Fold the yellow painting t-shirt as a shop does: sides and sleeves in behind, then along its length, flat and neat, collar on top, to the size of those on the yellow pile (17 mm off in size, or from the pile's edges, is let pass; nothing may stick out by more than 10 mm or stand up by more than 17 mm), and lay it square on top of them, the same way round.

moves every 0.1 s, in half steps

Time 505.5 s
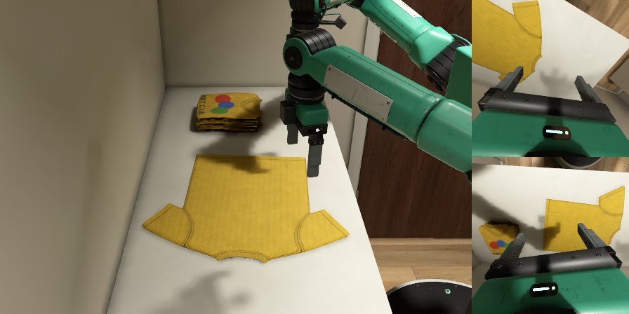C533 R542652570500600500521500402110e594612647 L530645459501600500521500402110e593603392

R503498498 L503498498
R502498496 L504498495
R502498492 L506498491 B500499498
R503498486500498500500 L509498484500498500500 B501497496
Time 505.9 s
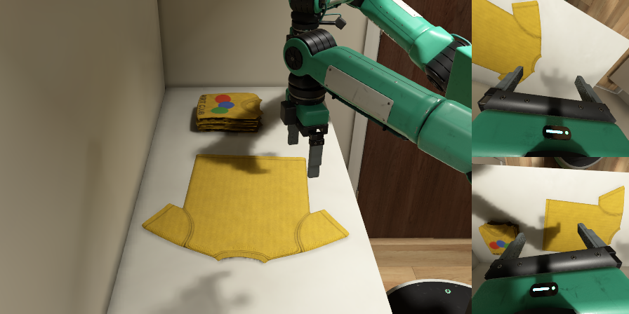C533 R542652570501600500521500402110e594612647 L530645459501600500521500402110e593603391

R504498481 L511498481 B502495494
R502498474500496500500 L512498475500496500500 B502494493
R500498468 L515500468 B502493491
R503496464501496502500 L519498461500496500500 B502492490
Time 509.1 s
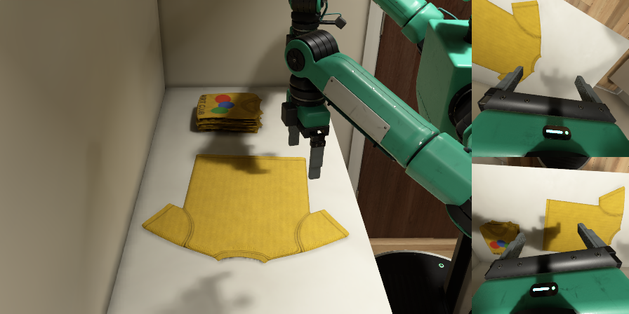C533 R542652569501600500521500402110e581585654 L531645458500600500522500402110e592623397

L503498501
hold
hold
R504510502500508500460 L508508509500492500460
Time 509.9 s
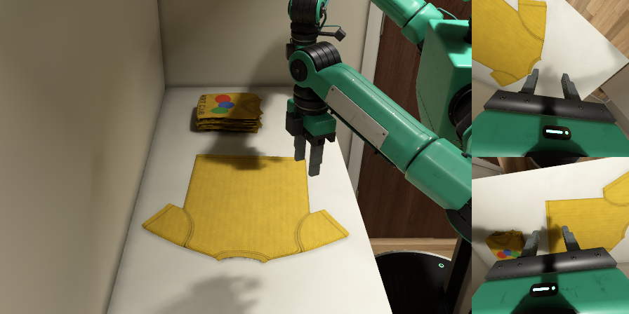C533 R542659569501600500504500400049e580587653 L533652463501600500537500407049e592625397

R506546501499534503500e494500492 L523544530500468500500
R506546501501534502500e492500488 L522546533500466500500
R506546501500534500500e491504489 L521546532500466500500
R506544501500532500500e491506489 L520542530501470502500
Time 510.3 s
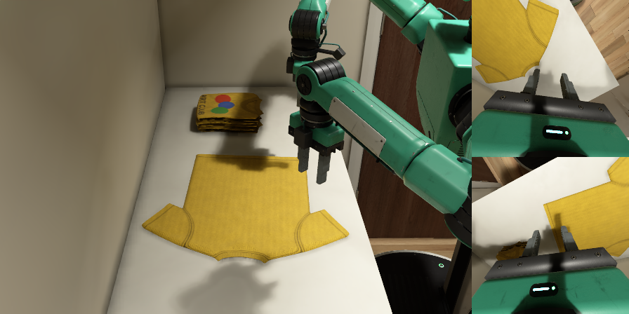C533 R543671569500600500476500403044e578587652 L538663470500600500561500421044e592626396

R506540501498530501500e491506489 L521540527501472502500
R504532499498526501500 L518532524500476500500
R503526501500520500500 L513524520500480500500
R502514503500512500500 L508514512
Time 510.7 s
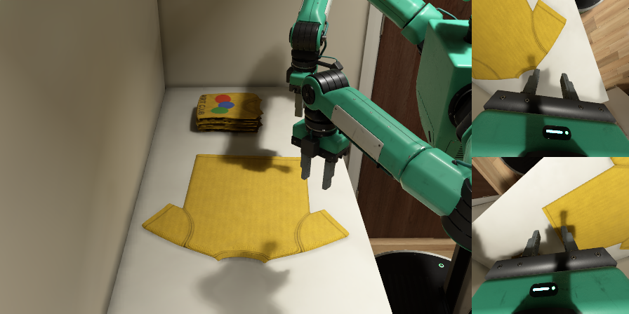C533 R543678569500600500459500409044e577587650 L541670474500600500573500432044e591627397

hold
R503498501 L504498502500500500500
L504496502
hold
hold
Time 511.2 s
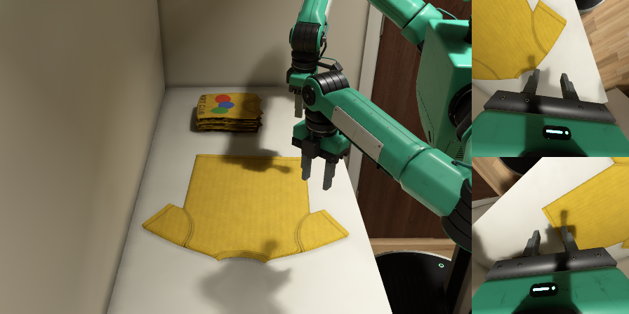C533 R543678569500600500458500409044e577588650 L541670474500600500574500432044e591628397

hold
R504498502
R505498504 L505496504
hold
R502498503
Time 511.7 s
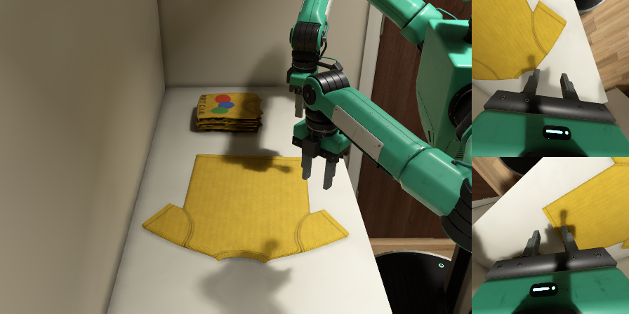C533 R544678569500600500458500409044e577588650 L542670475500600500574500432044e591628397

L501498502
hold
R503502501500504500500 L504502502500496500500
R504508502500510500500 L507510507500490500500
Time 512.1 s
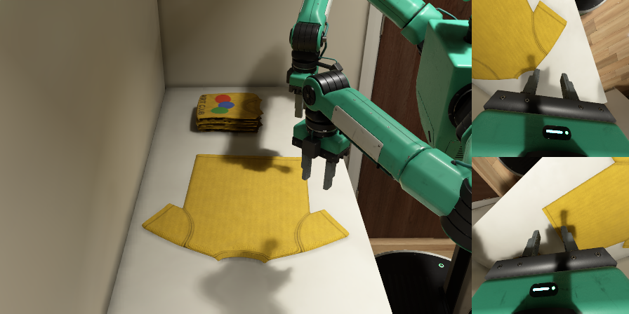C533 R544678569500600500456500410044e577588650 L542671475500600500575500434044e591628397

R504514502500516500500 L511518512498484501500
R504518502500518500500 L512522514498480501500
R503520501500522500500 L513524516500478500500
R503522501500526500500e496496486 L513528516500476500500
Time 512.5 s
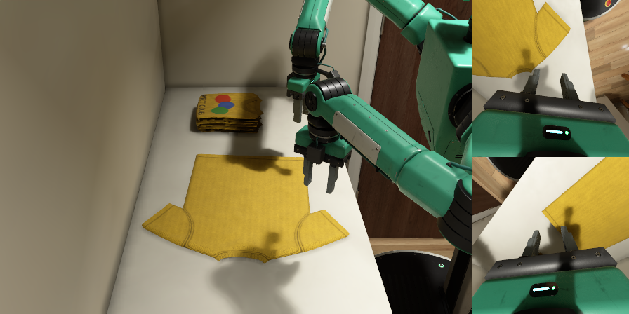C533 R544682569500600500445500416044e576588649 L544675477500600500583500444044e590628397

R503526501500526500500 L516530516500474500500e496498501
R504526499498528501500 L517532518501470502500
R506528501498530501500 L516534520501468502500
R504530502500532500500 L516536520500468500500
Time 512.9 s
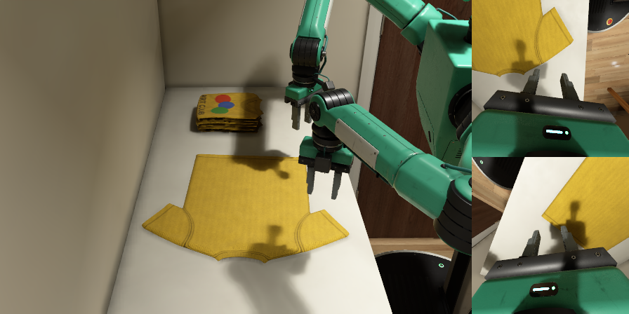C533 R544689569500600500427500432044e575588646 L547684481500600500594500467044e588629398

R504532502500534500500 L516538520500468500500
R503532501501534502500 L519540521500468500500
R504532502501534502500 L519540521501466502500
R506532501500534500500 L519538521501466502500
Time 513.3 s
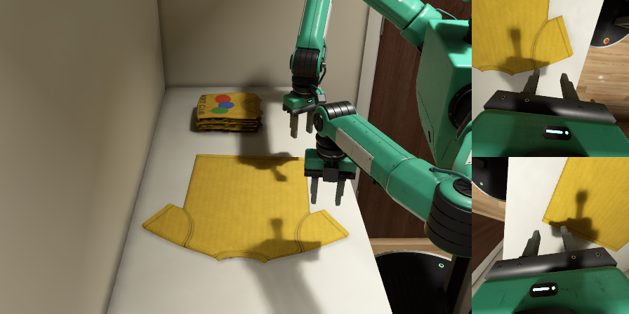C533 R545696569500600500412500453044e572588642 L551693486500600500600500491044e585631399

R504530502500534500500e491502479 L519538521500466500500
R503532501498532501500e490500478 L519538521500466500500
R503530501498532501500e487512487 L516538520500468500500
R504528502500530500500e483526499 L516536520500470500500
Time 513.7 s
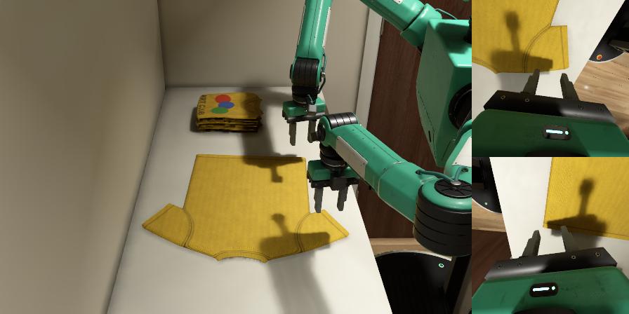C533 R545703569500600500403500477044e570589638 L554702490500600500599500516044e581632402

R504528502500528500500e482530502 L517534518500472500500
R503526501500528500500e485528503 L515530519501472502500
R504524499500526500500e484534508 L514528517501474502500
R503520501501522502500e486530507 L512526514500478500500
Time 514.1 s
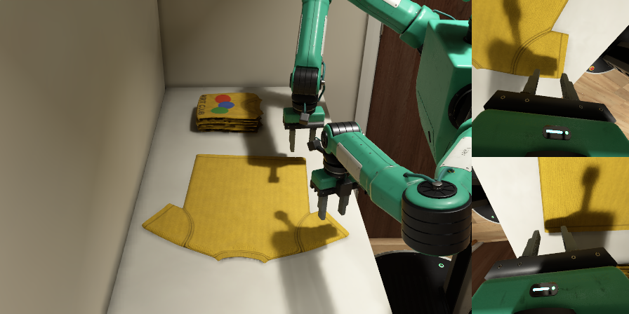C533 R545709569500600500400500495044e567595639 L557708493500600500594500534044e577635404

R502518503499520503500 L511524512500480500500
R504516502498518501500 L511520512500482500500
R504512499500514500500 L511512509500488500500
L505504504501494502500e496496505
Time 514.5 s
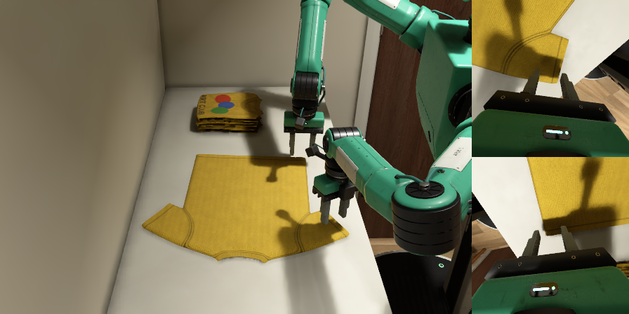C533 R546713569500600500400500508044e566597638 L559713495500600500589500546044e574637406

hold
L501498502500500500500
hold
R501502502 L502502503
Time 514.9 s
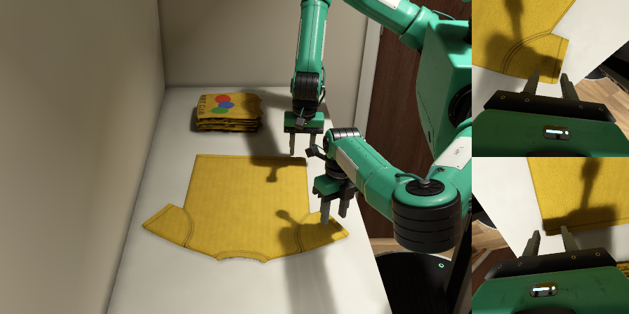C533 R546713569500600500400500508044e566598638 L558713495500600500589500546044e574636406

R501508502e491518508 L505508504
R503514501e488530511 L506514506
R501518502e488532511 L504516507
R501520502e489530505 L506518508
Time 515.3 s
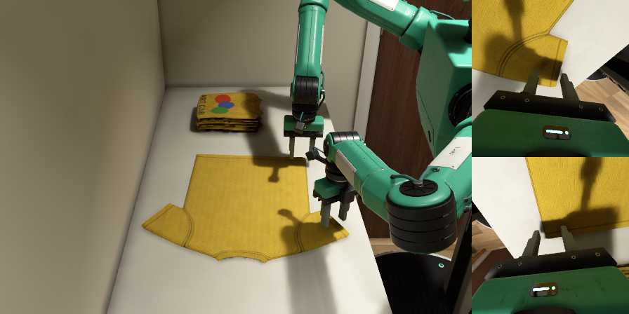C533 R546716569500600500400500508044e564602640 L559716496500600500589500546044e573637407

R500516500499500498500e492520503 L506516508
R503510501 L503510505
R503504501
L503498501499500498500
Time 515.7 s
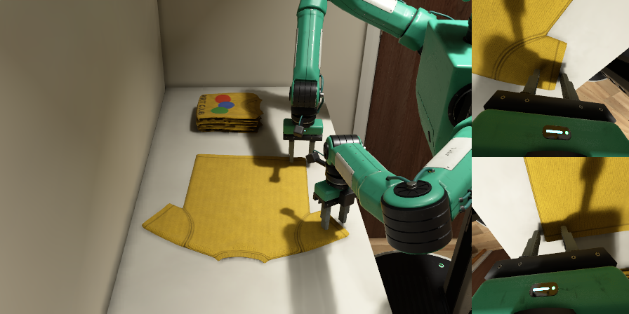C533 R546718568501600500400501508044e563605640 L560718497500600500589500546044e571638408

hold
L501498502
R501500502 L501500502
R501502502 L501502502
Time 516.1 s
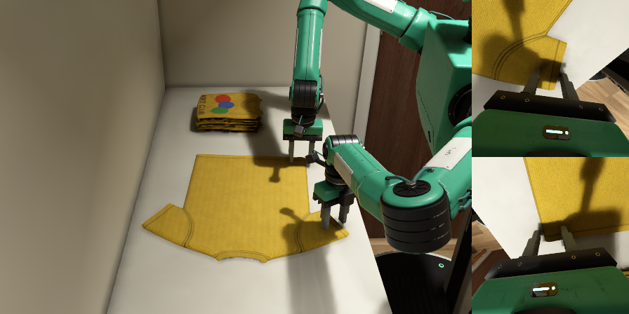C533 R546719569501600500400501508044e563605640 L560719497501600500589500546044e571638409

R501504502 L501502502
R503504501 L501502502
R503504501 L503504501
R504504502 L503504501
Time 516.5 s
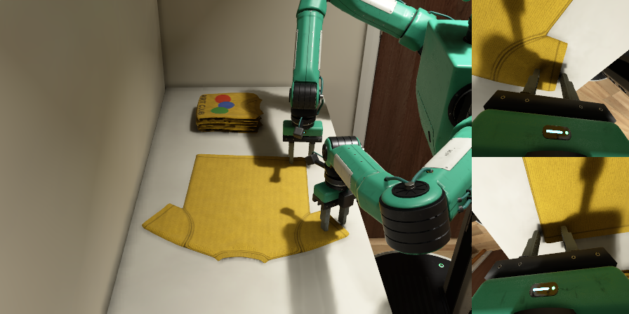C533 R546720568501600500400501508044e562605640 L560720497501600500589500546044e571638409

R502504503 L503504501
R501504502 L502502503
R501504502 L502502503
R503504501 L501504502
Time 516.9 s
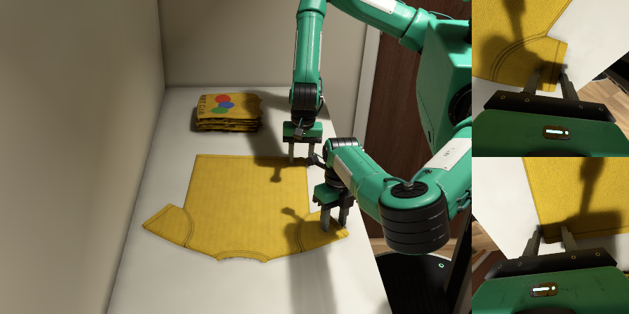C533 R545721569500600500400500508044e562606639 L560721497501600500589500546044e570639409

hold
hold
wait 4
R503504501500500500497 L501504502500500500497
hold
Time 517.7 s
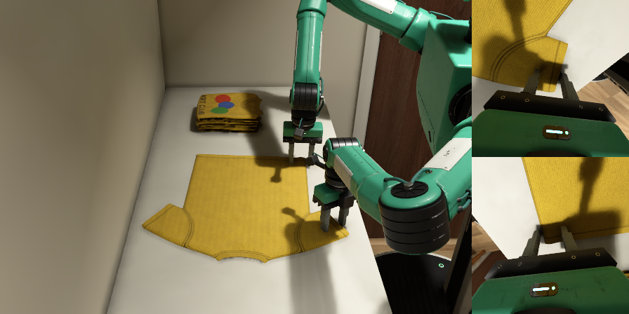C533 R546721569500600500400500509043e562606639 L559721497500600499589501546041e570639409

L503502501502500499497
R504504502499498498497
L504502502502500499497
R504504502499500498497
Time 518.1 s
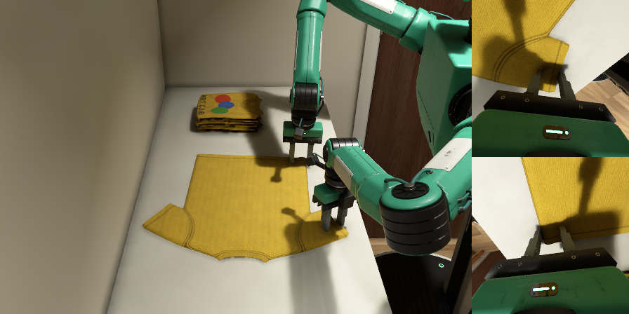C533 R545721569499600500400499508038e562606639 L559721497500600500589500546036e571639409

L504504502499500498497
R504502502501500497497
R504504502 L504502502501500497497
R504504502500500500497
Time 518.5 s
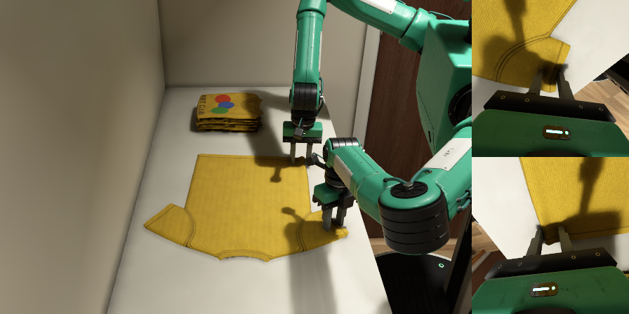C533 R545721569500600500400500508033e562606639 L559721497500600499589500546031e570639409

L503504501502500499497
R504504502501500497497
R504504502501500497500 L506502501500500500497
R504504502500498500497
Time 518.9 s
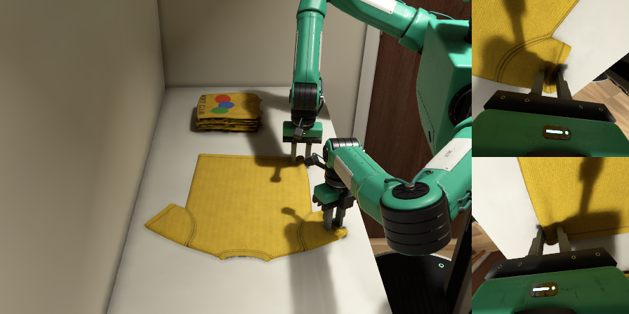C533 R545721569500600500400500509027e562606639 L559721497500600500589500546025e571639409

L504504502499500498497
R504504502501500497497
hold
L503502501
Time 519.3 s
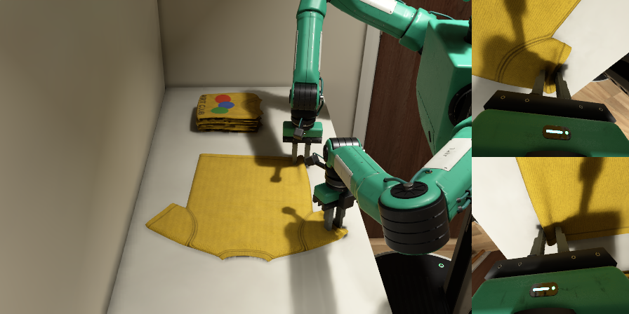C533 R545721569500600500400500508022e562606639 L559721497500600499589501546022e570639409

hold
hold
L503504501
hold
hold
R504504502500500500500
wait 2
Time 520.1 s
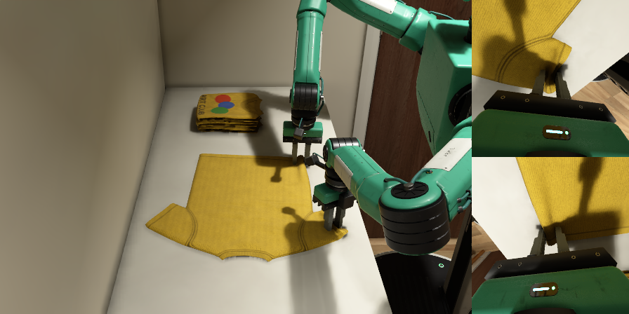C533 R545721569500600500400500508022e562606639 L559721497500600499589501546022e570639409

R503504501499500498492 L504504502502500499492
hold
R504502502502500499494 L503502501499500498494
hold
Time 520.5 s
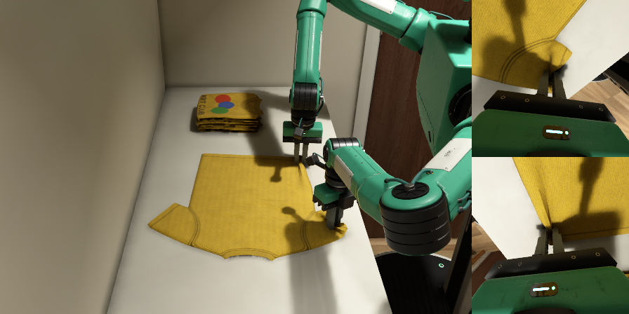C533 R545721569500600500400500508010e562606639 L559720497500600499589500546009e571639409

R504504502500500500496 L504502502502500499497
hold
R504504502499500498497 L503502501500500500497
R504502502
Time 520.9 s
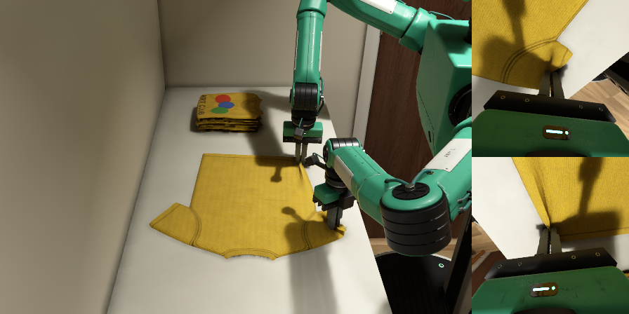C533 R545721569500600500400500508004e562606640 L559720497500600500589500546004e571639409

hold
R503504501 L503504501
hold
L503502501
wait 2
R504500502499498496500 L501490502501500494500
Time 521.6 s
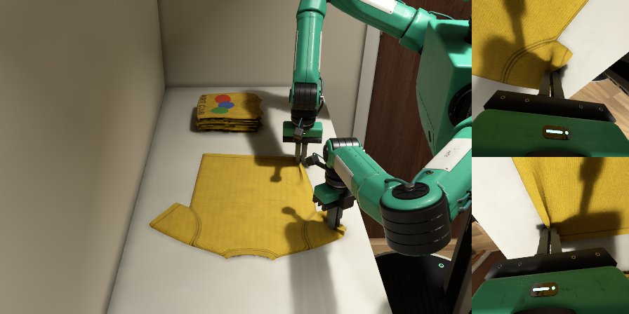C533 R545721569500600500400500508004e562606640 L560720497500600500589500546004e571639409

R503494501502498492500 L501478502503502491500
R501492502501500490500 L497470502505504489500
R501490502498500489500 L496468501506504491500
R499488503498500489500 L492468503504504492500
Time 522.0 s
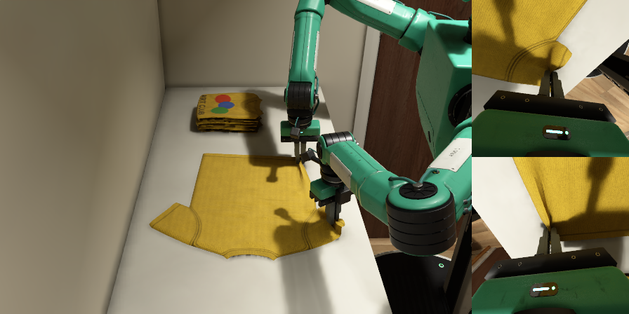C533 R545719568507600499401507508004e562608641 L558715497507600503589492544004e573637407

R498490501501500490500 L491470504503506491500
R496492501499500491500 L488472503503508491500
R497490502499500491500 L484472501503510491500
R497490502499500491500 L482474502503510491500
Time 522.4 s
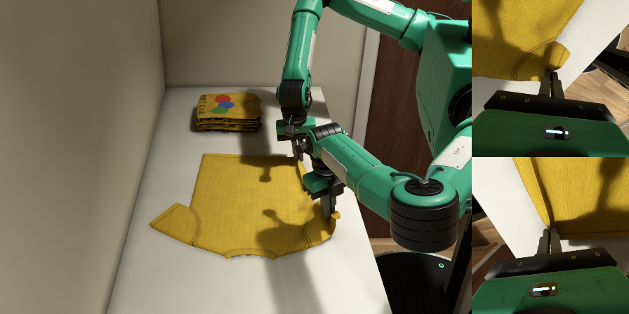C533 R544718569513599499401514508004e562610643 L556710497513599505591486540004e573635407

R497490502501500490500 L481474503504512492500
R494492502499500488500 L479476504503512491500
R494492502498500489500 L476478504503514491500e484486513
R494492502499500491500 L474478505503514491500
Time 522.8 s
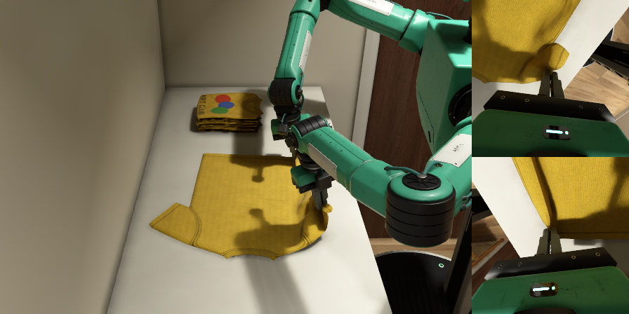C533 R543716569522597498403522508004e561613644 L550704498522597507593477530004e571633409

R494492502499500491500 L473478503503516491500
R494492502499500491500 L471480503502516492500
R492492503498500489500 L469482504502516492500
R492492503499498488500 L469484504501518490500
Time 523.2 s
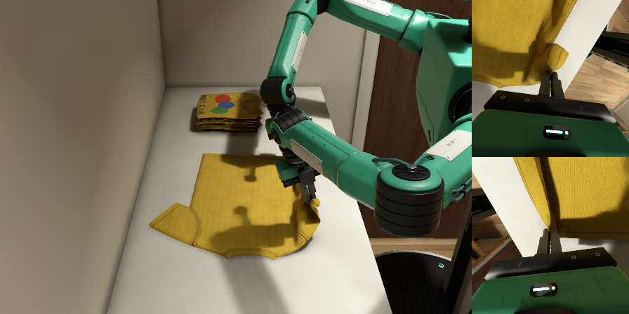C533 R541714569529596498405529507004e560615644 L543700498529596506594471518004e567632412

R491494501501498490500 L469486504501520490500
R491494501499500491500 L467488505502518492500
R491494501499500491500 L466490503502518492500
R491494504499500491500 L466492503501520490500
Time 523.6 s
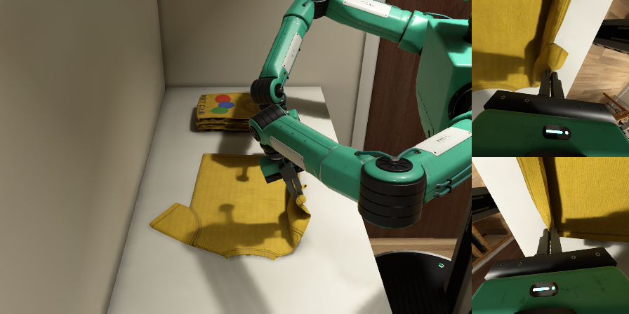C533 R539713569535594498407535507004e559618643 L537698499535593503593464507004e562632418

R491496501501500490500 L465494505501520490500
R491496501499500488500 L465496505499520491500
R492498503499500491500 L469496504499518491500
R497498502499500496500 L481496503e480494528
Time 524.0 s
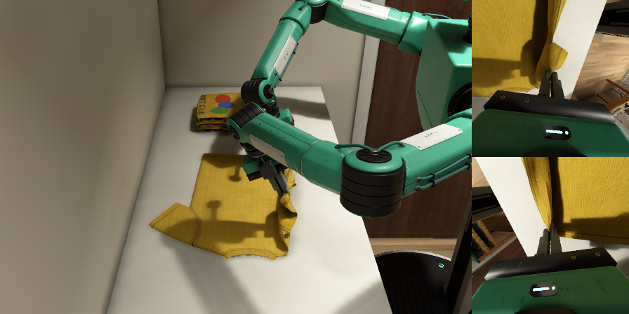C533 R536713569543590497410543506004e558621642 L528697499543590496590456491004e556632425

L495496503499504498500e492492513
R503496501
hold
L503500501
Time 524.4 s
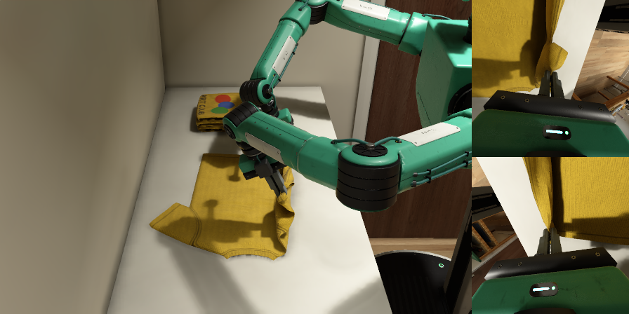C533 R536712569543590497410543507004e558621642 L527697499544590495589456490004e555631426

R501500502
hold
hold
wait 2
R495496503499500496500 L487496502501508497500
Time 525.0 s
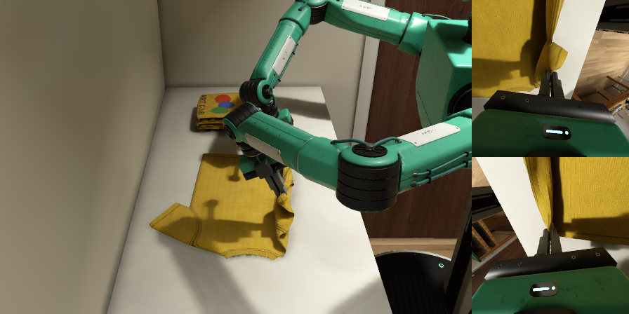C533 R536713569543590497410543507004e558621642 L527697499544590495589456490004e555631426

R489494502499500491500 L471496503501516494500
R488494503498500489500 L465500505497518492500
R491496504498500489500 L466504503496518491500
R492498503499500491500 L469504504497518492500
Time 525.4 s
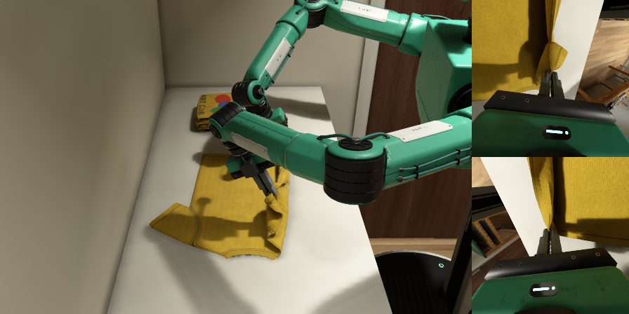C533 R533712570550587496413550506004e557624640 L519698500548587489584450480004e550632434

R494500502499500491500 L469506504497518492500
R494500502501500490500 L471508503496516491500e472496552
R492500503501500490500 L473512503496516491500e473486557
R494500502499500491500 L473512503497516492500e478484553
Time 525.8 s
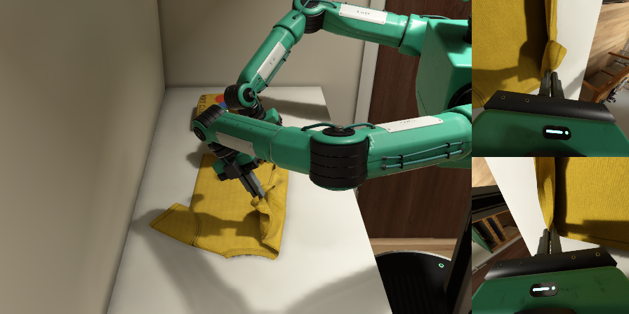C533 R531712570556583496417556506004e556628638 L513700500553583480577444471004e545631443

R494500502499500491500 L475512502497514492500e480490552
R494500502498500489500 L478512503496512491500e480500552
R496502501499500488500 L481516503494512492500
R496502501501500490500 L481520503494512492500
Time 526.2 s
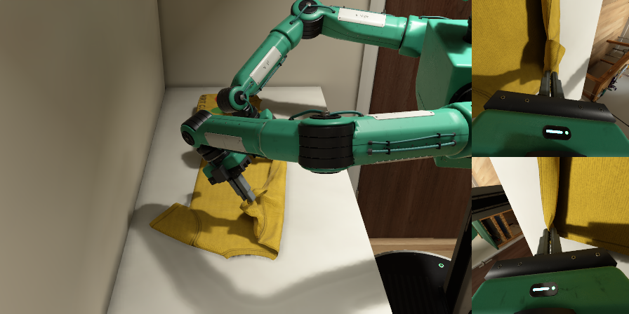C533 R529713570562578495422562506004e554631635 L507703500556578473570438465004e541631453

R498502501499500491500 L482520502496510493500
R498502501499500491500 L487520502496508493500
R498502501499500491500 L489520502494508492500
R498502501501498490500 L491520501494506492500
